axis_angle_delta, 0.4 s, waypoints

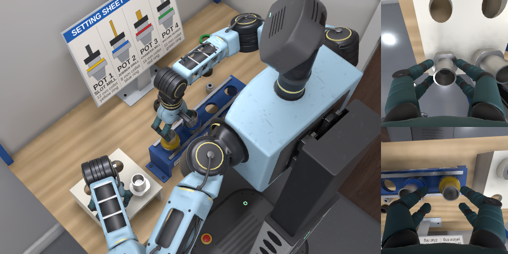R 315 130 196, 0 0 -100, -5 100 0, 58, tips 19 -37 130, 19 37 131, -19 37 131, -19 -37 131. L 252 412 156, -1 0 -100, 0 -100 0, 39, tips 19 28 131, 19 -28 131, -19 -28 131, -19 28 131. Base. Camera -214 542 1301, 38 -35 -86, -67 -74 0

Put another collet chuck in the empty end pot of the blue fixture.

right position: 1.8 -17.1 1.4; rotation: -0.58 0.78 0.24 0.3; gripper: 5.9; thumb: 0.0 0.0 0.0; index: 0.0 0.1 0.0; middle: 0.0 0.0 0.0; ring: 0.0 -0.1 0.0
left position: 0.0 -0.1 -0.1; rotation: 0.54 -0.83 0.10 0.1; gripper: 3.9; thumb: 0.0 0.0 0.0; index: 0.0 0.0 -0.1; middle: 0.0 0.0 0.0; ring: 0.0 0.0 0.0
